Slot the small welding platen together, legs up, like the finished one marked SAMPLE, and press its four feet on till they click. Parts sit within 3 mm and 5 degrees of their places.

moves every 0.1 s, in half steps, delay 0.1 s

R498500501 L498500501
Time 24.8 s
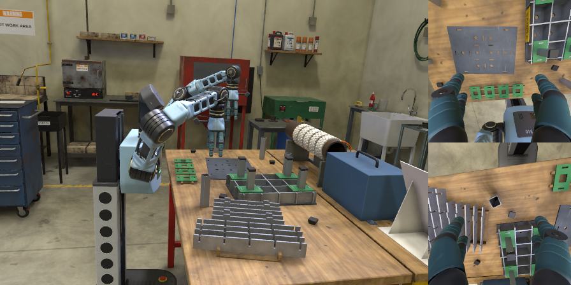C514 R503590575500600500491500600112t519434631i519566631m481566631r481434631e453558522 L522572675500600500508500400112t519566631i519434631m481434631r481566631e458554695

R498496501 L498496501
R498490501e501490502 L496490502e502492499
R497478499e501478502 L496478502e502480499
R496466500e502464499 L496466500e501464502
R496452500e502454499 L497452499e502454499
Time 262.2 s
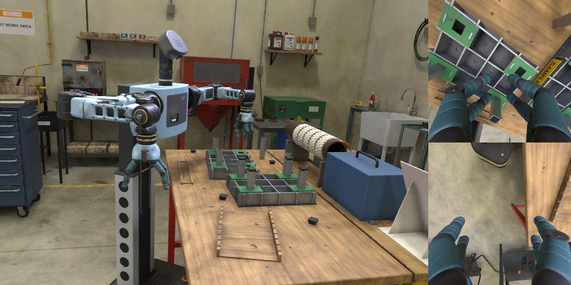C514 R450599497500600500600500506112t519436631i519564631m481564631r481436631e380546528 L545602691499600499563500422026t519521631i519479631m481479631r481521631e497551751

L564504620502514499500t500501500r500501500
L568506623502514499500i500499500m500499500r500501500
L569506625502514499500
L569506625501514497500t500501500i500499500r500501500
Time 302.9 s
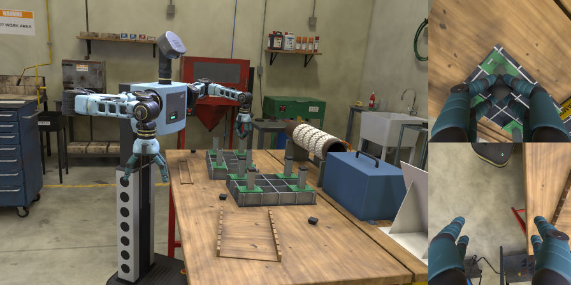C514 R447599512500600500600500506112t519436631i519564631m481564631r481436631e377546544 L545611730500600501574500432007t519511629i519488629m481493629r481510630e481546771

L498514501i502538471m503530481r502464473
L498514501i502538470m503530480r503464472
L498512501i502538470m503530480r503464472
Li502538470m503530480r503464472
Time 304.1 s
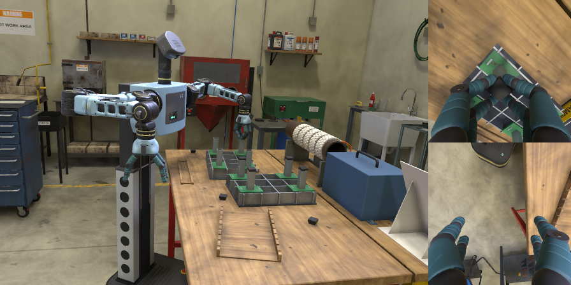C514 R446599512500600500600500506112t519436631i519564631m481564631r481436631e377546544 L545612730500600501574500432007t519511629i519488629m481492630r481510630e481546771

L498456501i503538470m503530480r503464472
L497466499i503538470m503530480r503464472
Li503538470m503530480r503464472
Li503538470m503530480r503464472
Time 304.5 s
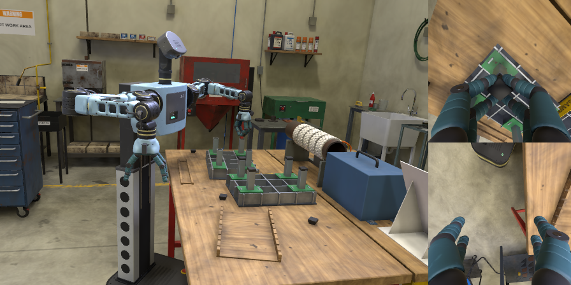C514 R447599512500600500600500506112t519436631i519564631m481564631r481436631e377546544 L545607730500600501574500432007t519511629i519488629m481492630r481510630e481546771

Li503538470m503530480r503464472
Li503538470m503530480r503464472
Li503538470m503530480r503464472
Li503538470m503530480r503464472
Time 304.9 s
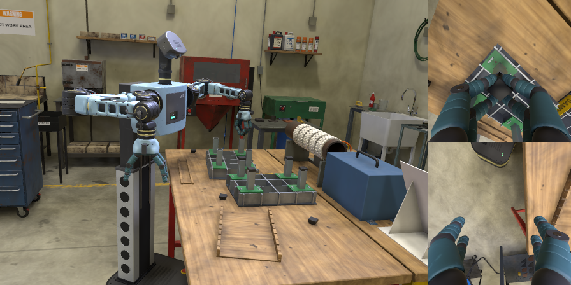C514 R447599512500600500600500506112t519436631i519564631m481564631r481436631e377546544 L545606730500600501574500432007t519511629i519488629m481492630r481510630e481546771

Li503538470m503530480r503464472
Li503538470m503530480r503464472
Li503538470m503530480r503464472
Li503538470m503530480r503464472
Li503538470m503530480r503464472
Li503538470m503530480r503464472
Lt497477488i503538470m503530480r503464472
Li503538470m503530480r503464472
L496506502i503538470m503530480r503464472
L497516504498500501500i503538470m503530480r503464472
L497522504i503538470m503530480r503464472
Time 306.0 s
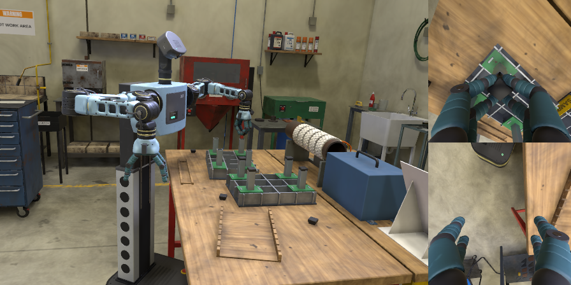C514 R447599512500600500600500506112t519436631i519564631m481564631r481436631e377546544 L545606730500600501574500432007t519512629i519489629m481492630r481510630e481546771

L499524503i503538470m503530480r503464472e501510502
L498522501i503538470m503530480r503464472e502506499
L498518501i503538470m503530480r503464472e502504499
L498518501i503538470m503530480r503464472e504500498
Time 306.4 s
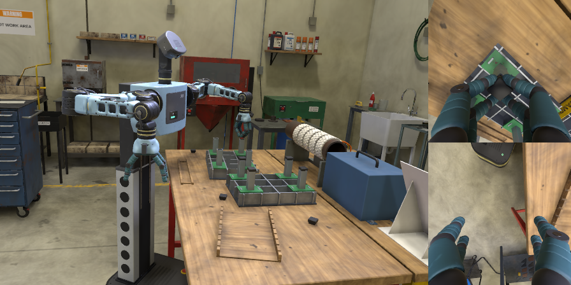C514 R447599512500600500600500506112t519436631i519564631m481564631r481436631e377545544 L545610730500600500574500432007t519512629i519489629m481492630r481510630e481547771

L498514501i503538470m503530480r503464472e502500499
L498514501i503538470m503530480r503464472e504500498
L498512501i503538470m503530481r503464472e502500499
L498512501t498476487i503537471m503530481r503464472e502502499
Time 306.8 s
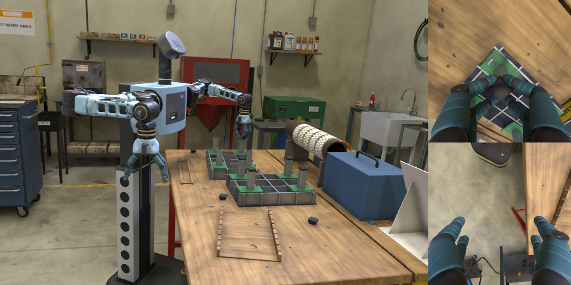C514 R447599512500600500600500505112t519436631i519564631m481564631r481436631e377546544 L545612730500600500574500432007t519512629i519489629m481493630r481510630e481547771

L498512501i503537471m503530481r503464472e502502499
Li503537471m503529481r503464472e502502499
Li503537471m503529481r503464472
Li503537471m503529481r503464472
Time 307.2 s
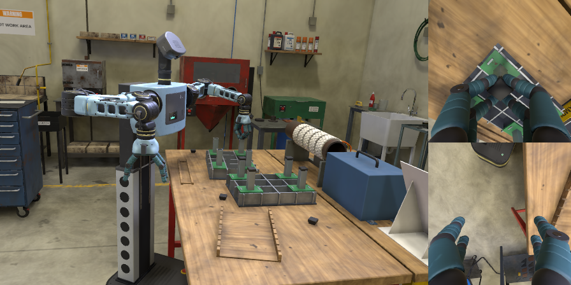C514 R446599512500600500600500506112t519436631i519564631m481564631r481436631e377546544 L545612730500600500574500432007t519512629i519489629m481493629r481510630e481547771

Li503537471m503529481r503464472
L498502501i503537471m503529481r503464472
L500488500i503537472m503529482r503464472
L503472501i503537471m503529481r503464472
L503460501i503537471m503529481r503464472
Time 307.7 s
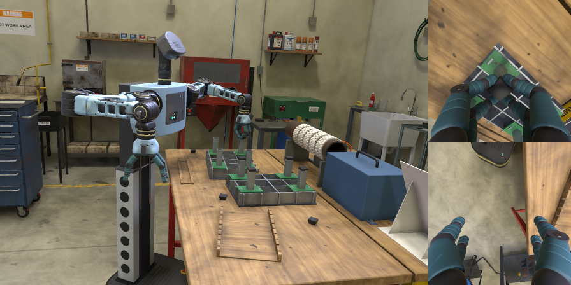C514 R446599512500600500600500506112t519436631i519564631m481564631r481436631e377546544 L545612730500600500574500432007t519512629i519489629m481493629r481510630e481547771

L500460500i503537471m503530481r503464472
L497474499i503537471m503530481r503464472
Li503537471m503529481r503464472
Li503537471m503530481r503464472
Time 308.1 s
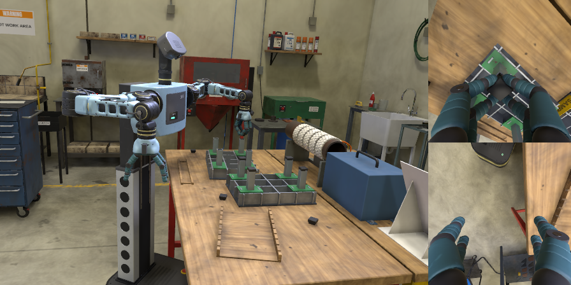C514 R447599512500600500600500506112t519436631i519564631m481564631r481436631e377546544 L545606730500600500574500432007t519512629i519489629m481493630r481510630e481547771

Li503537471m503530481r503464472
Li503537471m503530481r503464472
Li503537471m503529481r503464472
Li503537471m503529481r503464472
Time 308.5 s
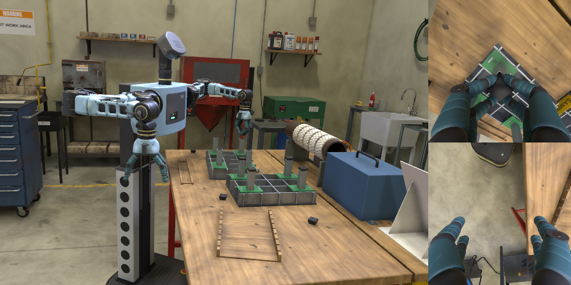C514 R447599512500600500600500506112t519436631i519564631m481564631r481436631e377546544 L545606730500600500574500432007t519512629i519489629m481492630r481510630e481547771

Li503537471m503530481r503464472
Li503537471m503530481r503464472
Li503537471m503529481r503464472
Li503537472m503529481r503464472
Li503537472m504529481r503464472
Li503537471m504529481r503464472
Li503537471m504529481r503464472
Li503537471m504529481r503464472
Li503537471m504529481r503464471
L500508500502500499500i503537471m504529481r503464471
L502516499i503537471m504529481r503464471
L502522499i503537471m504529481r503464471
L502524499i503537471m504529481r503464471
L500522500i503537471m504529481r503464471
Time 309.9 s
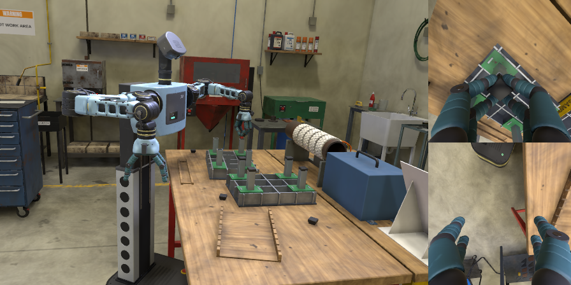C514 R447599512500600500600500506112t519436631i519564631m481564631r481436631e377546544 L545608730500600501574501432007t519512629i519489629m481492630r481510630e481547771

L498518501i503537471m504529481r503464471
L498516501i503537471m504529481r503464471
L497514499i503537471m504529481r503464471
L498514501i503537471m504529481r503464471
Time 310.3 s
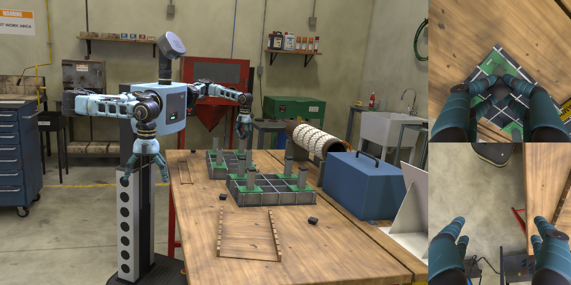C514 R447599512500600500600500506112t519436631i519564631m481564631r481436631e377546544 L546611730500600501574501432007t519512629i519489629m481492630r481510630e482547771

L498512501i503537471m504529481r503464471
L498512501i503537471m504529481r503464472
Lt497476486i503537471m504529481r503464472
Li503537471m504529481r503464472
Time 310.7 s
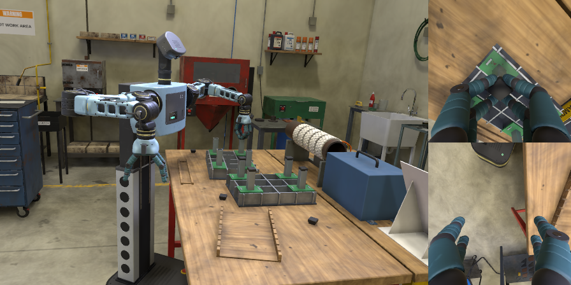C514 R446599512500600500600500506112t519436631i519564631m481564631r481436631e377546544 L545612729501600501574500432007t519512629i519489629m481492630r481510630e482547771

Li503537472m504530481r503464472
Lt498476487i503537471m504530481r503464472
Li503537471m504530481r503464472
L499502503i503537471m504530481r503464472
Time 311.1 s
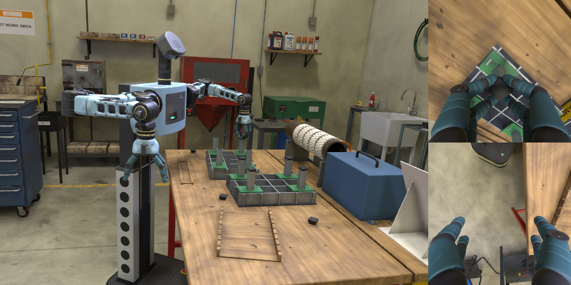C514 R446599512500600500600500506112t519436631i519564631m481564631r481436631e377546544 L545612729501600501574500432007t519512629i519489629m481492630r481509629e482547771

L499486503i503537471m504530481r503464472
L499472503i503537471m504530481r503464472
L499458503i503537472m504530481r503464472
L496460502i503537472m504530481r503464472
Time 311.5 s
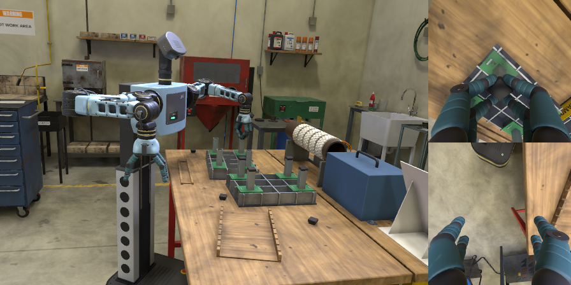C514 R447599512500600500600500506112t519436631i519564631m481564631r481436631e377546544 L545609730500600500574500432007t519512629i519489629m481492630r481510630e481547771

Li503537472m504530481r503464472
L496488502i503537472m504530481r503464472
Li503537472m504530481r503464472
Li503537472m504530481r503464472
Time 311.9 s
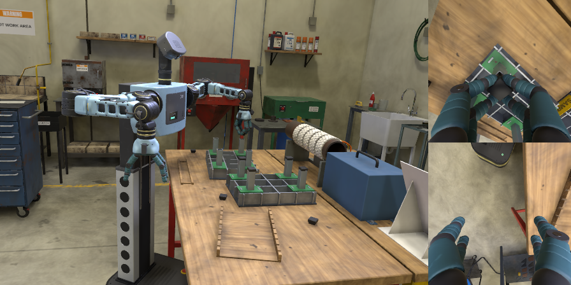C514 R446599512500600500600500506112t519436631i519564631m481564631r481436631e377546544 L545606730500600501574500432007t519512629i519489629m481492630r481510630e481546771

Li503537472m504530481r503464472
Li503537472m504530481r503464472
Li503537472m504530481r503464472
Li503537472m504530481r503464472
Li503537472m504530481r503464472
Li503537472m504530481r503464472
Li503537472m504530481r503464472
Li503537472m504530481r503464472
Li503537472m504530481r503464472
Li503537472m504530481r503464472
L497506499500498500500i503537472m504530481r503464472
L497516499500494504500i503537472m504530481r503464472
L496524497500492504500i503537472m504530481r503464472
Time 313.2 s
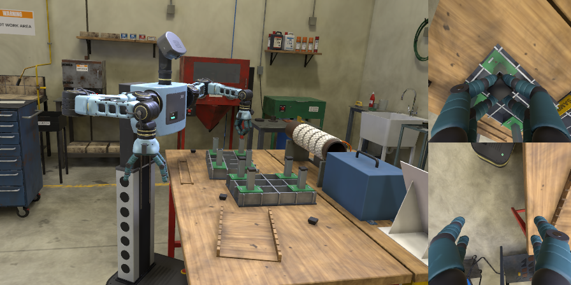C514 R447599512500600500600500506112t519436631i519564631m481564631r481436631e377546544 L545606730500600501574501433007t519512629i519489629m481492630r481510630e481546771

L497528499i503537472m504530481r503464472
L497526499i503537472m504530481r503464472
L498522501i503537472m504530481r503464472
L498516501i503537472m504530481r503464472
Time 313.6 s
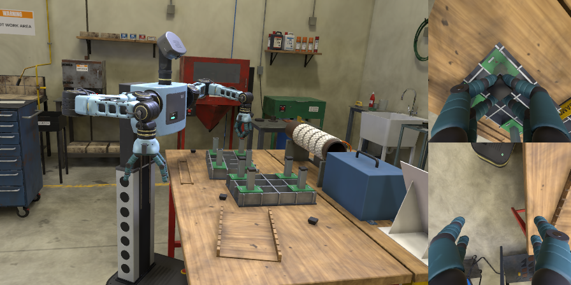C514 R447599512500600500600500506112t519436631i519564631m481564631r481436631e377546544 L545610729498600501576502435007t519512629i519489629m481492630r481510630e482547770

L498514501i503537472m504530481r503464472
L500514500i503537471m504530480r503464471
L498514501i503537471m504530480r503464471
L498512501i503537472m504530481r503464472
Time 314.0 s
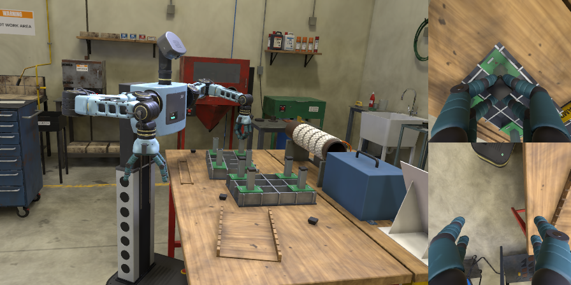C514 R447599512500600500600500506112t519436631i519564631m481564631r481436631e377546544 L545613729498600501576502435007t519512629i519489629m481492630r481510630e483547770

Li503537472m504530481r503464472
Li503537472m504530481r503464472
Li503537472m504530481r503464472
Li503537472m504530481r503464472
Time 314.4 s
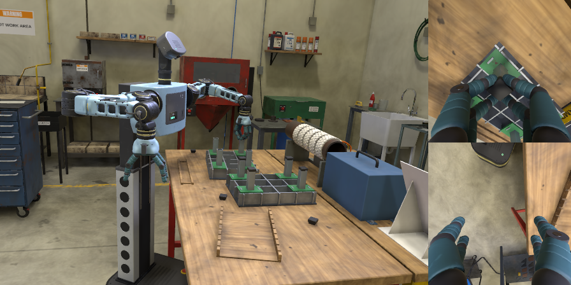C514 R446599512500600500600500506112t519436631i519564631m481564631r481436631e377546544 L545614729498600501576502435007t519512629i519489629m481492630r481509630e483547770

Li503537472m504530481r503464472
Li503537472m504530481r503464472
L500510500i503537472m504530481r503464472
L500516500i503537472m504530481r503464472
L500522500i503537472m504530481r503464472
L501524502i503537472m504530481r503464472
L501524502t499476486i500535475m500534473r500465474
hold
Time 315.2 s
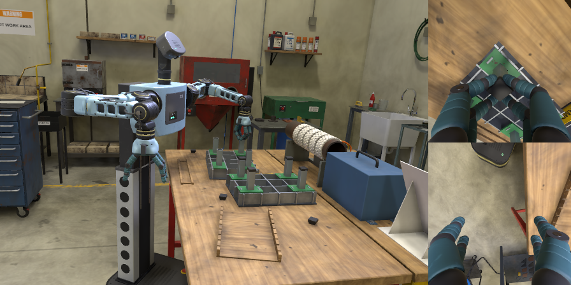C514 R446599512500600500600500506112t519436631i519564631m481564631r481436631e377546544 L545614729498600500576502435007t519512629i519489629m481492630r481509629e483547770

L500516504
L500508504
L502504504
L501502502
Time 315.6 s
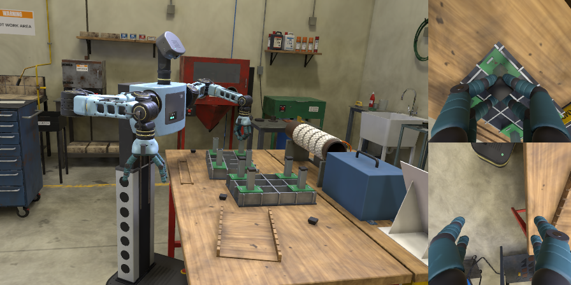C514 R446599512500600500600500506112t519436631i519564631m481564631r481436631e377546544 L545614729498600500576502435007t520512629i519489629m481493629r481510629e483547770

L501502502
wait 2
L501500502t499487494i500520490m500519489r500480489
L500498500t500500499i500500499m500501500r500501500
Lt500502500i500498500m500498500r500502500
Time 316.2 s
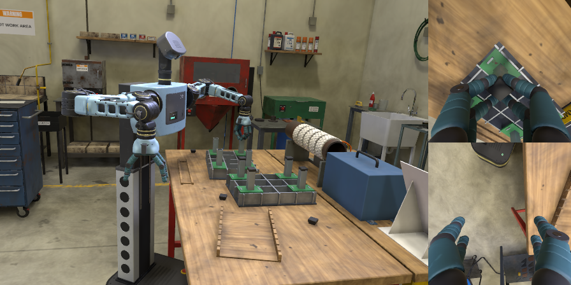C514 R446599512500600500600500506112t519436631i519564631m481564631r481436631e377546544 L545614729498600500576502435008t520512629i519488629m481492629r481510630e483547770

L500496500t500504500i500496500m500496500r500504500
L498486501t500504500i500497500m500496500r500504500
L498470501r500503500e496506502
L498448501i500499500
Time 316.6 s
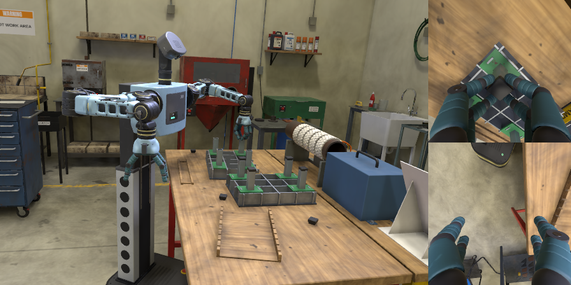C514 R447599512500600500600500506112t519436631i519564631m481564631r481436631e377546544 L545613729498600500576502435016t520516629i519484630m481488629r481514630e483547770

L498434501t500499500
L498436501t499500500i500499500m500495500r500503500
L498448501t499502501i500497501m500493501r500504501
L498468501t499503502r500504501
